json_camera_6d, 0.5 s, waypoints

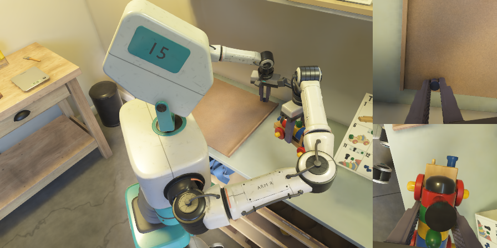R 390 41 1005, 12 70 70, 87 -41 26, 52. L 396 -129 1416, 19 57 80, -89 -24 39, 17. Base. Camera 987, -12 -70 -70
{"right": {"position": [0.390, 0.041, 1.005], "rotation": [-0.474, -0.577, 0.665, 0.872, -0.414, 0.262], "gripper": 0.052}, "left": {"position": [0.396, -0.129, 1.416], "rotation": [-0.409, 0.784, -0.467, -0.892, -0.236, 0.386], "gripper": 0.017}, "base": [0.000, 0.000, 0.000]}

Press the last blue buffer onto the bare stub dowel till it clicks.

{"right": {"position": [0.389, 0.040, 1.004], "rotation": [-0.474, -0.575, 0.667, 0.872, -0.415, 0.262], "gripper": 0.042}, "left": {"position": [0.366, -0.097, 1.297], "rotation": [-0.466, 0.575, -0.672, -0.762, 0.125, 0.636], "gripper": 0.000}, "base": [0.000, 0.000, 0.000]}
